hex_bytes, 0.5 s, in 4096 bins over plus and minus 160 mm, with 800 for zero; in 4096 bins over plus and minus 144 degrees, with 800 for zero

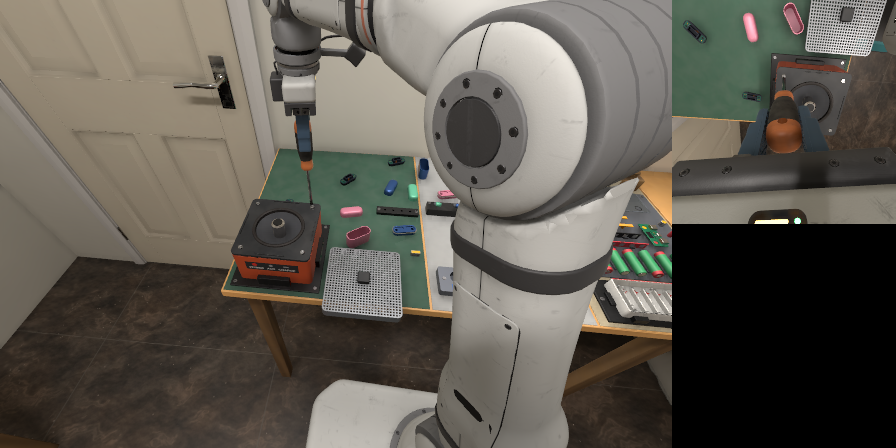R -57 305 485, 0 100 0, 6 0 -100, 31. Base. Head 8 48. Camera 579, 0 74 67, 100 0 0

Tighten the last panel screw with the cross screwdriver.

81281F7FE7FF80149CCDB800800800800800
